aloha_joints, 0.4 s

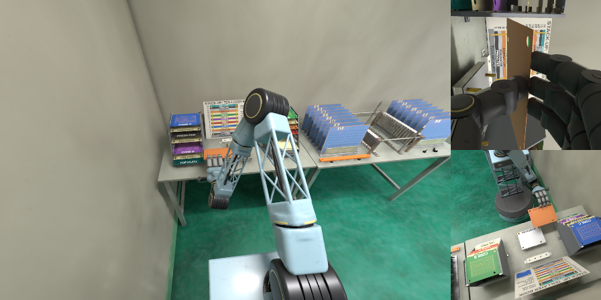R joints 2 57 29 136 14 -102 -21, 701 185 168, 100 1 -4, 4 -1 100, 0, tips 0 -8 174, 30 10 178, 0 10 177, -30 9 177. Torso joints 500. Base. Head -6 43. Camera 23 195 876, 73 -8 -68, -11 -99 0
[0.032, 0.989, 0.506, 2.365, 0.250, -1.781, -0.361, 0.00, 0.000, -0.008, 0.174, 0.030, 0.010, 0.178, 0.000, 0.010, 0.177, -0.030, 0.009, 0.177, 0.500, 0.000, 0.000, 0.000, -0.110, 0.751]

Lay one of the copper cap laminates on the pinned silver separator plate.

[0.113, 1.056, 0.353, 2.256, 0.041, -1.773, -0.299, 0.00, 0.000, 0.015, 0.161, 0.030, -0.007, 0.170, 0.000, -0.006, 0.170, -0.030, -0.006, 0.170, 0.499, 0.000, 0.000, 0.000, -0.109, 0.752]
